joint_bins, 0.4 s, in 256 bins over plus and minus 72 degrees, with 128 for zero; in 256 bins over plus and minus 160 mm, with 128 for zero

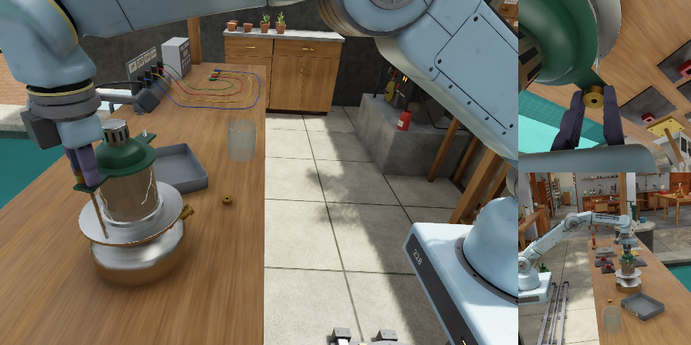R joints 2 51 10 53 -35 91 -74, 724 27 236, 0 0 -100, -80 60 0, 23. Torso joints 578. Base. Camera 504 343 460, -1 -84 -55, -100 -2 5

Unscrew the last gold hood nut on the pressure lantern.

134 128 139 129 120 129 68 50 128 128 128 128
